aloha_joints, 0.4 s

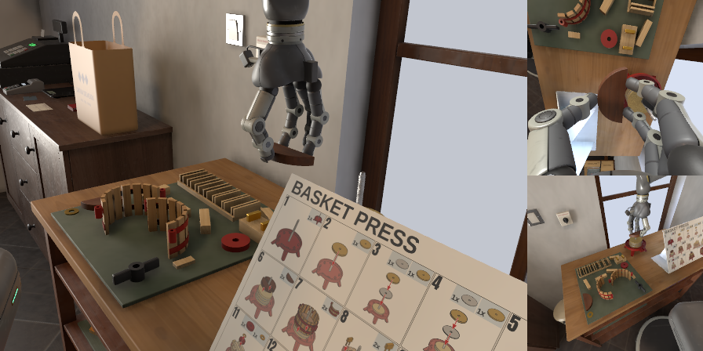R joints -13 21 14 85 -29 84 -24, 591 235 1058, 5 3 -100, 89 45 6, 77, tips 0 -42 172, 30 26 181, 0 59 178, -30 26 181. Torso joints 671. Base. Camera 345 -508 1316, 25 89 -38, 97 -26 3
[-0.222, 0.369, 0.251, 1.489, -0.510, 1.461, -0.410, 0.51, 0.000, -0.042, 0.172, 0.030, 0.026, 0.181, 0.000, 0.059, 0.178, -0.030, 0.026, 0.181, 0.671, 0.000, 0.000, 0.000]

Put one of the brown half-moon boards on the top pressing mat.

[-0.197, 0.562, 0.195, 1.228, -0.563, 1.546, -0.431, 0.41, 0.000, -0.037, 0.171, 0.030, 0.022, 0.180, 0.000, 0.059, 0.178, -0.030, 0.022, 0.180, 0.671, 0.000, 0.000, 0.000]
